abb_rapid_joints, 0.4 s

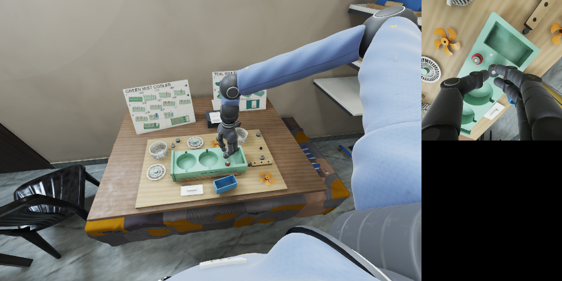R joints 105 47 -123 122 -67 -2 -38, 624 -268 937, 0 0 -100, -94 -34 0, 9, tips 0 -16 177, 15 15 178, -15 15 178. Torso joints 778. Base. Head -18 47. Camera 133 -31 1593, 65 -20 -73, -30 -95 0
MoveAbsJ [105.3,46.7,-122.7,121.6,-66.6,-2.3,-38.4], vmax, fine, tool0;
g_MoveTo 8.7;
Set_thumb [0.0,-16.3,176.8];
Set_index [15.2,14.8,178.3];
Set_middle [-15.2,15.0,178.4];
Set_torso [777.7];
Set_base [0.0,0.0,0.0];
Set_head [-17.6,46.7];

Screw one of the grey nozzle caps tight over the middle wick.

MoveAbsJ [107.0,45.8,-125.2,122.0,-64.7,-2.0,-83.3], vmax, fine, tool0;
g_MoveTo 9.2;
Set_thumb [0.0,-16.2,176.6];
Set_index [15.2,15.0,178.0];
